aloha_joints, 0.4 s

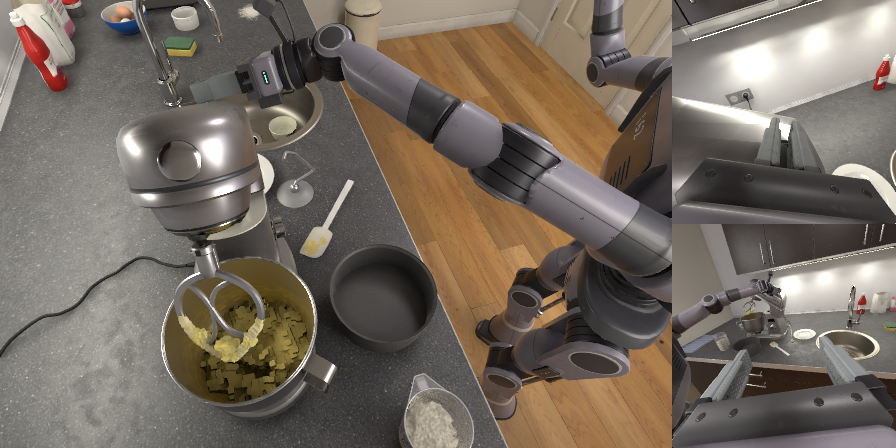R joints 37 48 26 100 -66 91 -30, 417 -359 1292, 48 87 -10, 88 -48 3, 94. L joints 111 9 -127 25 -118 51 46, 776 355 1297, 78 57 -24, 45 -79 -42, 15. Torso joints 431. Camera 355 693 1666, 28 -50 -82, -87 -50 1
[1.939, 0.149, -2.225, 0.443, -2.063, 0.895, 0.795, 0.16, 0.649, 0.831, 0.454, 1.748, -1.155, 1.590, -0.516, 1.00, 0.431]

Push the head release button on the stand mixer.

[1.928, 0.147, -2.217, 0.436, -2.043, 0.901, 0.764, 0.15, 0.652, 0.831, 0.451, 1.749, -1.156, 1.588, -0.513, 1.00, 0.430]
